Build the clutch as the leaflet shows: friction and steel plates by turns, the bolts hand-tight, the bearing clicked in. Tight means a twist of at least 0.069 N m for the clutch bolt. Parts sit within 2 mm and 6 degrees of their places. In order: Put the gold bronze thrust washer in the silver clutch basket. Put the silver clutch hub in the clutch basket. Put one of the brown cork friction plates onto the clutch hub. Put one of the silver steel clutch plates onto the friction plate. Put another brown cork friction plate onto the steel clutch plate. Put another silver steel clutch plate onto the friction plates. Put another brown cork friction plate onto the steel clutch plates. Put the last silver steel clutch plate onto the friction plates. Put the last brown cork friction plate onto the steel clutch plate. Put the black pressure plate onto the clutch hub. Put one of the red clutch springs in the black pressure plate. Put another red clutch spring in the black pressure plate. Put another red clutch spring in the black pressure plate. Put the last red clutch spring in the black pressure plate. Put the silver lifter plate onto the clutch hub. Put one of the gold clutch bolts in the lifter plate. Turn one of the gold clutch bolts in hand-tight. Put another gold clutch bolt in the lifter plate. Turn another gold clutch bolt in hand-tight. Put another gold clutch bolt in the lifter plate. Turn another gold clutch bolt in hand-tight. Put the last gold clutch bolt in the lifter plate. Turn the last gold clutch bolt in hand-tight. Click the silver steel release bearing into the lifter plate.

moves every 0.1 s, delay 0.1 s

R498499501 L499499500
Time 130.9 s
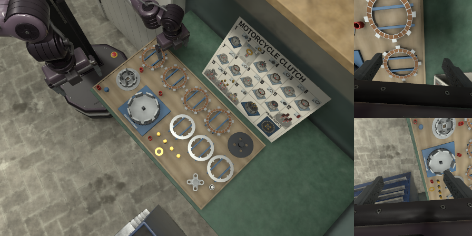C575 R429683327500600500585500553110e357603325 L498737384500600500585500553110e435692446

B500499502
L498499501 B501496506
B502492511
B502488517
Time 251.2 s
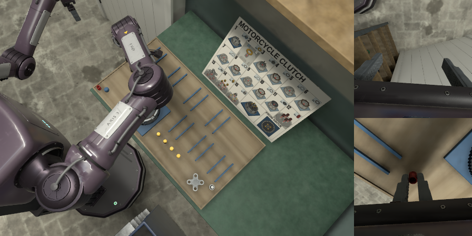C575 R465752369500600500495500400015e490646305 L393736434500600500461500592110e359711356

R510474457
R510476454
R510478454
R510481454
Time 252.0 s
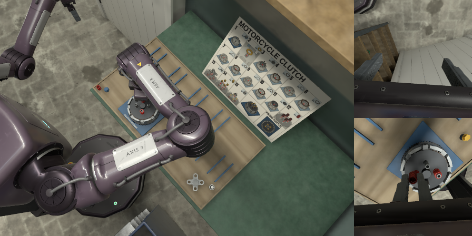C575 R473735334500600501495501400015e509636276 L393736434500600500461500592110e359711356

R502506488
R500504495
hold
hold
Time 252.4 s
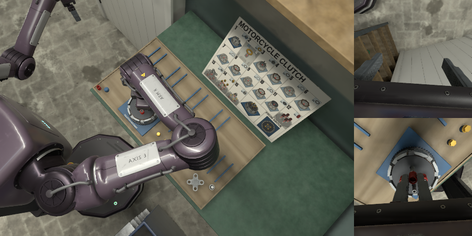C575 R474736328500600500495500400015e510636271 L393736434500600500461500592110e359711356

hold
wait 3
R499500500
hold
hold
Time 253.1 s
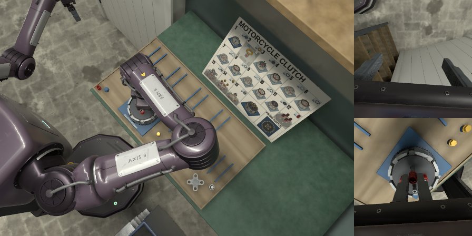C575 R474736328500600500495500400015e510636272 L393736434500600500461500592110e359711356

hold
R500503498
R500507498
R500509499
R499510499
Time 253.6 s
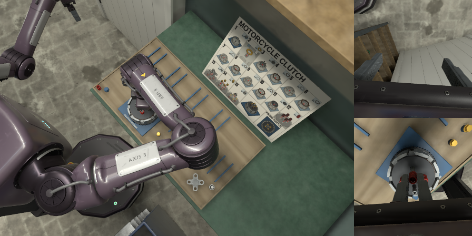C575 R474738328500600500495500400015e510637272 L393736434500600500461500592110e359711356

R499513499
R500514499
R500511499
R500507499
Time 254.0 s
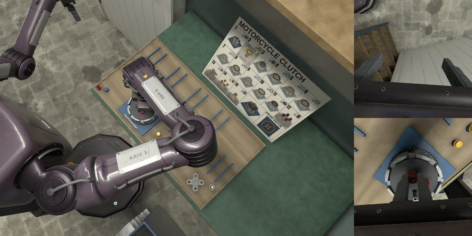C575 R474744328500600500495500400015e510641274 L393736434500600500461500592110e359711356

R500503499
hold
hold
R500490499
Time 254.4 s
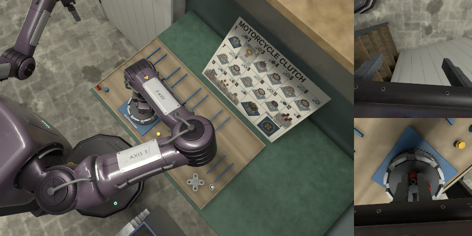C575 R474746328500600500495500400015e510641274 L393736434500600500461500592110e359711356

R499481499
R494477499499500500500
R487479498497500502500e496488507
R476488499494500504500
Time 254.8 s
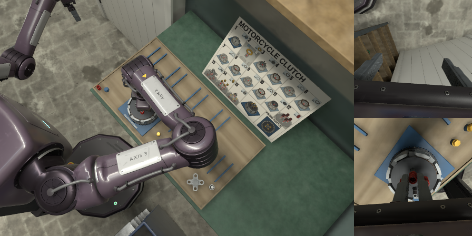C575 R473739328500600500495500400015e510639273 L393736434500600500461500592110e359711356

R470498499493500505500
R475503499494500504500
R484503499496500503500
R493502499
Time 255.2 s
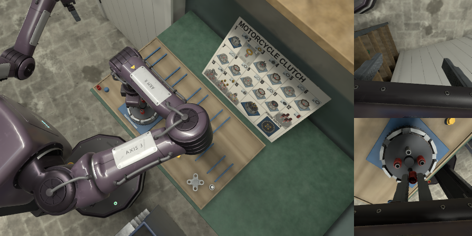C575 R463737328494599491495490401015e507638281 L393736434500600500461500592110e359711356

R498500498
hold
hold
R501503500505500495500
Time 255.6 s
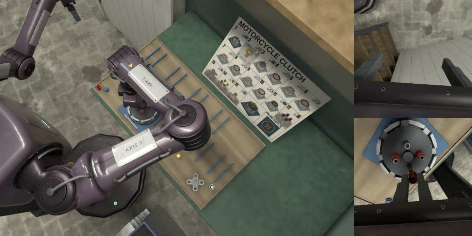C575 R461737328492599489496489401015e507638282 L393736434500600500461500592110e359711356

R502506502509499491500
R501507500507499493500
R500508499
R500512499
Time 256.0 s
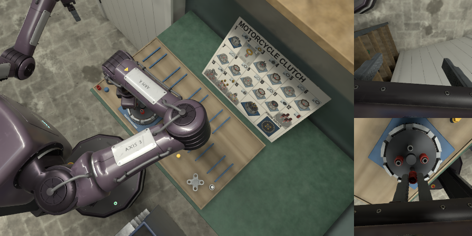C575 R461740329501600498496498400015e506639282 L393736434500600500461500592110e359711356

R500515499
R500513499
R499508499
hold
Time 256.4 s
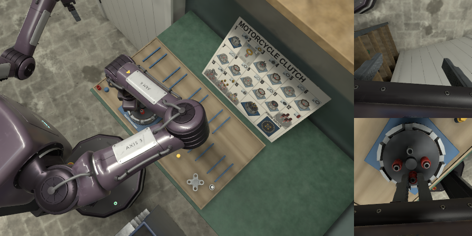C575 R462746329501600498496498400015e506643284 L393736434500600500461500592110e359711356

R500501498
hold
hold
hold
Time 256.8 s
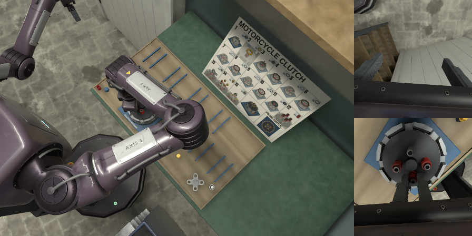C575 R461746329501600498496498400015e506643284 L393736434500600500461500592110e359711356

hold
hold
R500501498500500500514
R500501498500500500506
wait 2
R500499499
R500491499
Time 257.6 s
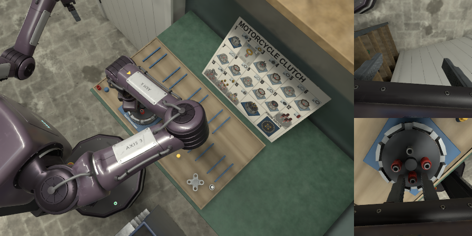C575 R461746329501600498496498400029e506643284 L393736434500600500461500592110e359711356

R499483499e499487499
R492484503500499500500e496489506
R482489509500497500506
R469498516500495500500
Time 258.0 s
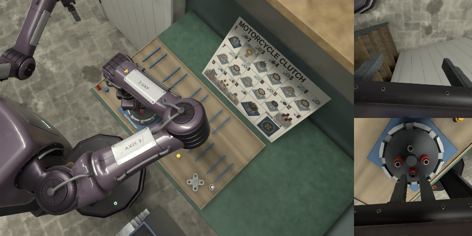C575 R459741330501600498497498400021e504639286 L393736434500600500461499592110e359711356

R459505521500493501500
R455509524501492501500
R455512524501492500500e466509538
R456513522501493500500
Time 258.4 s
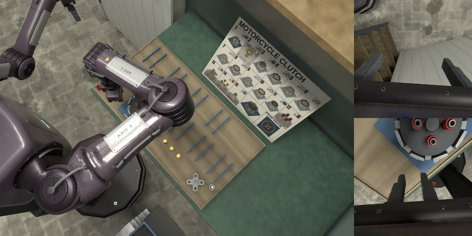C575 R444743339501600499506499400027e496642299 L393736434500600500461500592110e359711356

R457513522501493501500
R462512520501493501500
R469510516501494500500
R479507510501496500500
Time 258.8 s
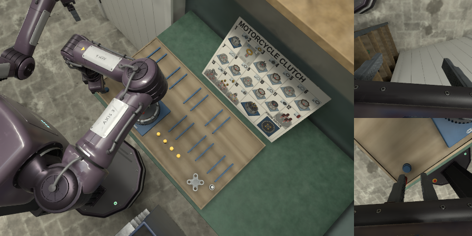C575 R424749350500600499518499402027e477648314 L393736434500600500461500592110e359711356

R487504505501498501500
R494501502
hold
hold
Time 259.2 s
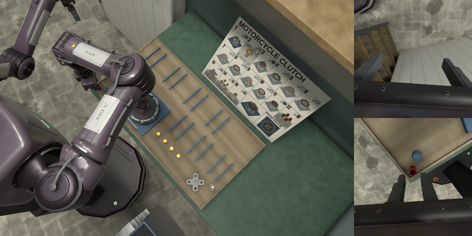C575 R419751353500600500521500402027e474650316 L393736434500600500461500592110e359711356

hold
R500506499
R501513499
R501515498
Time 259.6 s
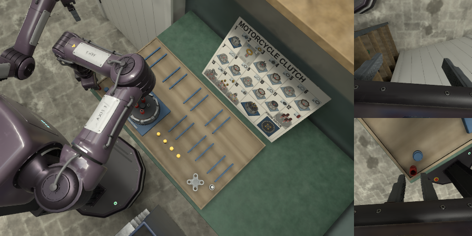C575 R419753353500600500521500402027e473651316 L393736434500600500461500592110e359711356

R500513498
R500510499
R500506499
hold
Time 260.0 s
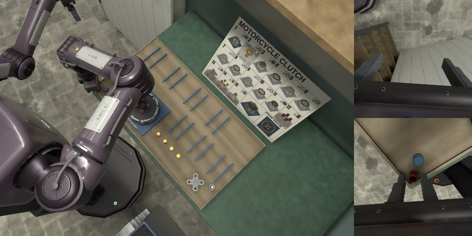C575 R419758353500600500521500402027e472654316 L393736434500600500461500592110e359711356

hold
R500499498501500500473
hold
hold
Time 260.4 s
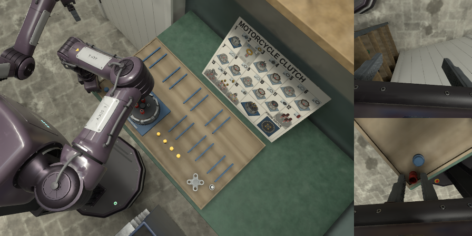C575 R419759353500600500521500402027e472654316 L393736434500600500461500592110e359711356

hold
hold
hold
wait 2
R502492498
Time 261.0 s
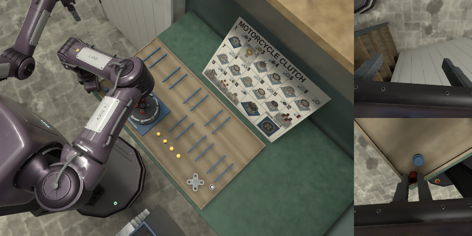C575 R419759353500600500521500402015e473654316 L393736434500600500461500592110e359711356

R505484497e503488500
R516479492
R528477486
R537477482499500500500
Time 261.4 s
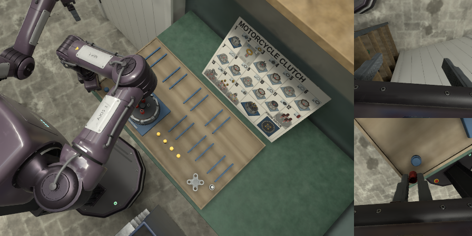C575 R422753352500600501521501402015e476649315 L393736434500600500461500592110e359711356

R542478480
R543479480
R544481480
R544482480e528483466
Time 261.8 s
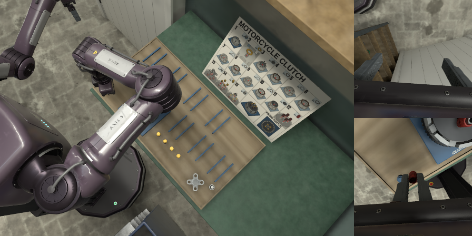C575 R442742343500600500521500402015e495640299 L393736434500600500461500592110e359711356

R544483479e526483463
R545485479e524487461
R544488479e521490461
R539493481
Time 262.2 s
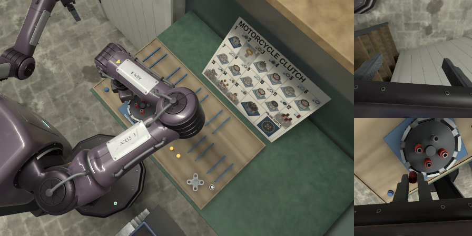C575 R459736335500600500521500402015e504635286 L393736434500600500461500592110e359711356

R532498485
R520502490
R510505495
R503504498
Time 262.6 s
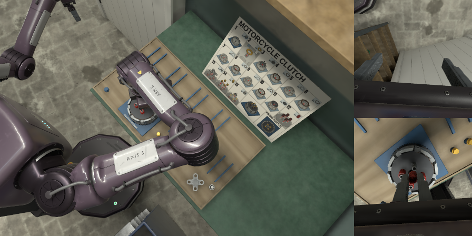C575 R473735328500600500521500402015e510634273 L393736434500600500461500592110e359711356

hold
hold
hold
R500504499
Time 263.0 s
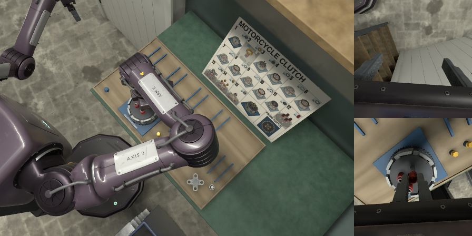C575 R474736328500600500521500402015e510634273 L393736434500600500461500592110e359711356

R500508499
R499509499
R499509499
R500512499
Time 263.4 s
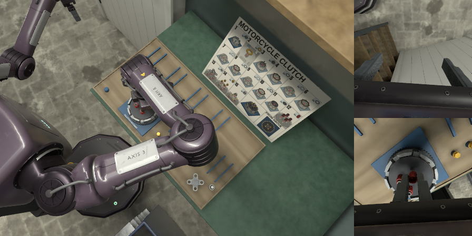C575 R474739328500600500521500402015e510636273 L393736434500600500461500592110e359711356

R500514499501500500500
R499512499
R499507499
R500503499
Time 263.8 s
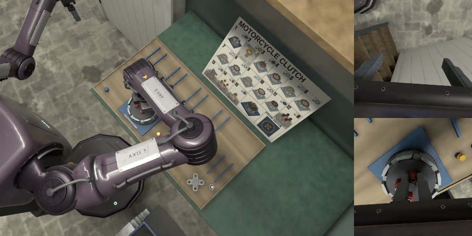C575 R474745328500600500521500402015e510639274 L393736434500600500461500592110e359711356

hold
hold
R500500499500500500515
R500500499500500500506
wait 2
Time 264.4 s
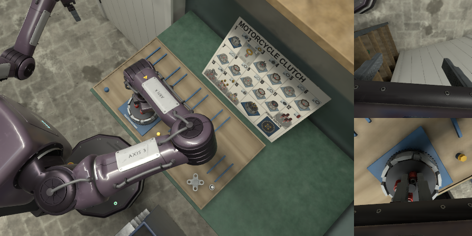C575 R474746328500600500521500402015e510640275 L393736434500600500461500592110e359711356

hold
R499499499
hold
hold
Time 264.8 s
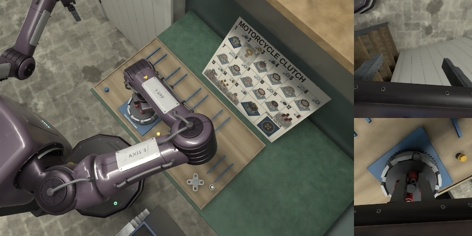C575 R474746328500600500521500402021e510640275 L393736434500600500461500592110e359711356

R500498499
R500490498
R501483496
R508482486500497500500e504487483
R516486473500495500519
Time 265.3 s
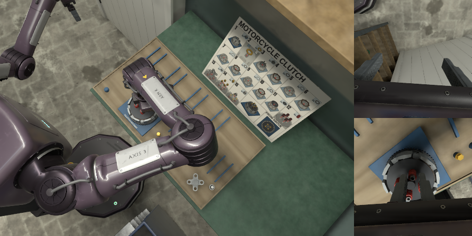C575 R474742328500600500521500402021e510638273 L393736434500600500461500592110e359711356

R523494463500493500500
R527500457500491500500
R528504455500491500500e506512443
R528507454500491500500
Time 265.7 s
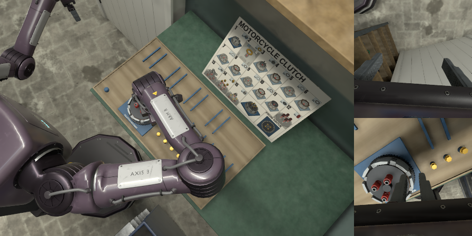C575 R483739313500600500532501405023e514635254 L393736434500600500461500592110e359711356

R528508455499491500500
R527508456499491499500e491518446
R527509456500491499500e486520447
R527510456500491500500
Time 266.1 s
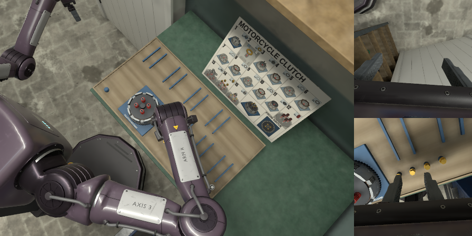C575 R497743291500600500546500411040e509645221 L393736434500600500461500592110e359711356

R528510456500491500500
R527510456500491499500
R526510457500491499500
R526510459500491499500e480504474
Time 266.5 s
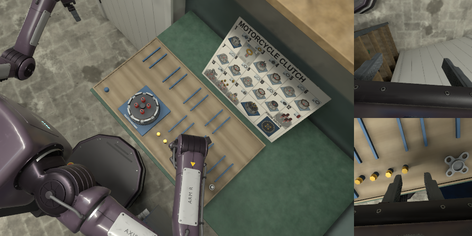C575 R508747274500600501556501417040e501650206 L393736433500600500461500592110e359711356

R523509463499492500500
R518508470499494500500
R512505480500496499500
R507502487500497499500
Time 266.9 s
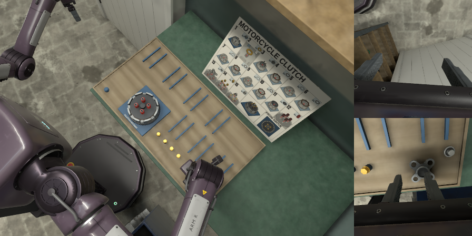C575 R518751258499600500565500424040e493651196 L393736433499600500461500592110e359711356

R502500494
hold
hold
hold
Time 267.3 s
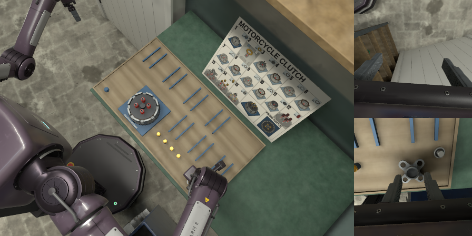C575 R520752254500600500567500426040e491651194 L393736433499600500461500592110e359711356

hold
R498499500
R498499501
hold
hold
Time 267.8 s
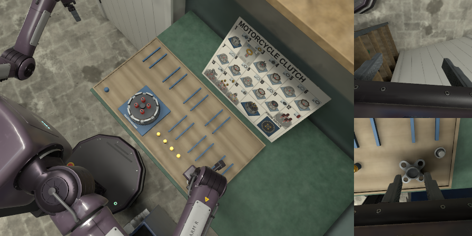C575 R520752254500600500567500426040e491651194 L393736433499600500461499592110e359711356

hold
R498505499
R498512499
R499514500
R499512499
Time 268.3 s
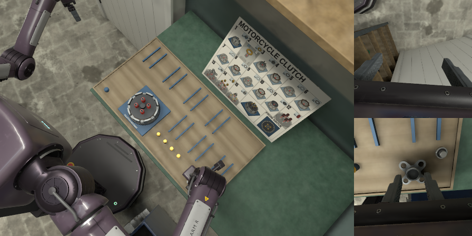C575 R520755254500600500567500426040e492650195 L393736433499600500461499592110e359711356

R499508499
R499504500
R498502500
hold
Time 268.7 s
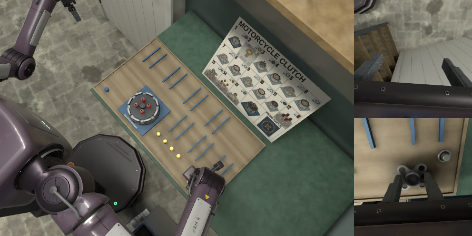C575 R520759254500600500567500426040e494650197 L393736433499600500461499592110e359711356

hold
R499499499500500500460
hold
hold
hold
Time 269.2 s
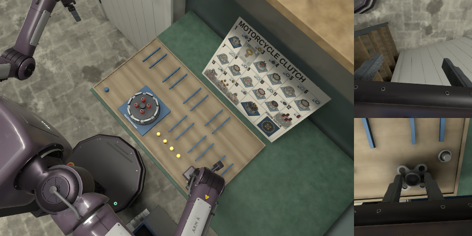C575 R520759254500600500567500426040e494650197 L393736433499600500461500592110e359711356

hold
hold
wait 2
R498492501
R495485505
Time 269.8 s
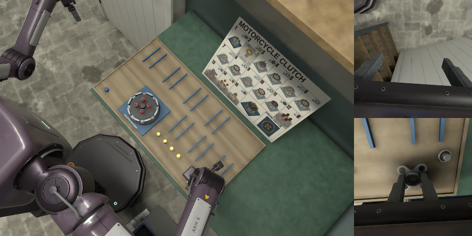C575 R520759254500600500567500426028e494650197 L393736433499600500461500592110e359711356

R487481516
R478481528
R473482537
R470483541
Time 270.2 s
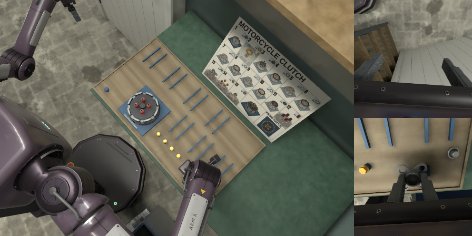C575 R515752261500600500567500426028e495650198 L393736433499600500461499592110e359711356

R468484542
R468485542
R468486542e525492546 Le501499502
R467487542
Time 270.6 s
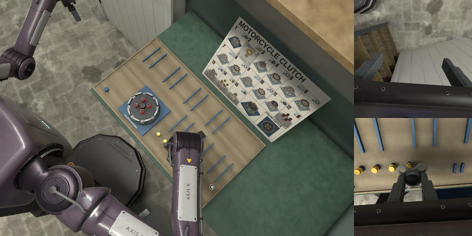C575 R502745280500600500567499426028e505649212 L393736434499600500461499592110e359711356

R468487543
R467489543
R467490543
R467490543e504493561
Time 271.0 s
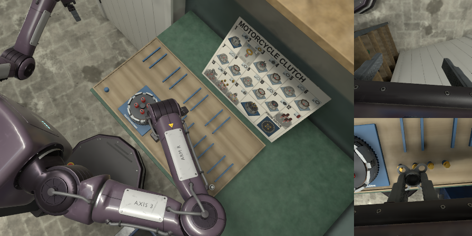C575 R489740299501600500567499426028e514645236 L393736434499600500461499592110e359711356

R468491542e498492560
R468493542e493490559
R471497537e489488553
R477500530e489493541
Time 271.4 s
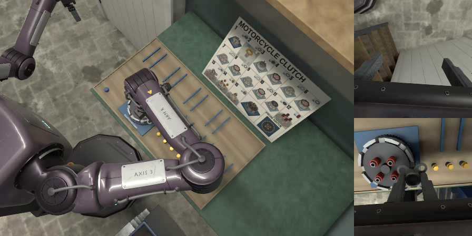C575 R473737321500600500567499426028e512640268 L393736434499600500461499592110e359711356

R485503519e492501526
R492505509e495503515
R497503503
hold
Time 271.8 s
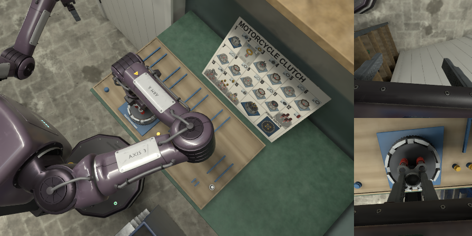C575 R468738329500600499567499426028e510640276 L393736434500600500461500592110e359711356

hold
hold
R500500499
hold
R501500498
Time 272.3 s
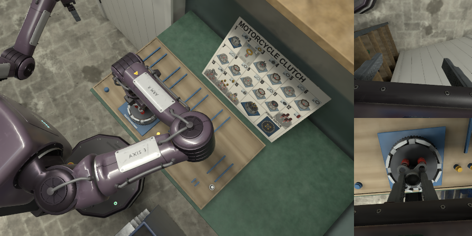C575 R467739329500600500567500426028e509640276 L393736434500600500461500592110e359711356

R502500497
hold
hold
hold
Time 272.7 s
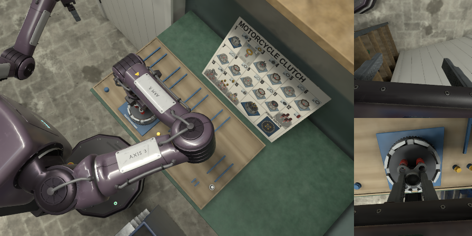C575 R468739328500600500567500426028e510641275 L393736434500600500461500592110e359711356

R500504499
R500508499
R500508499
R500506499
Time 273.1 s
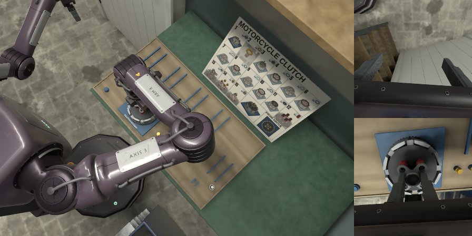C575 R468741328500600500567500426028e510642276 L393736434500600500461500592110e359711356

hold
hold
R500501498500501500515
R500501498500501500507
hold
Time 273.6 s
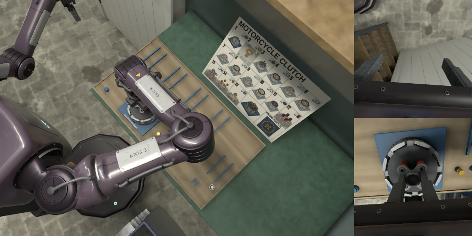C575 R468742328500600500567500426028e510642276 L393736434500600500461500592110e359711356

hold
hold
R499500499
R500499499
R500492498
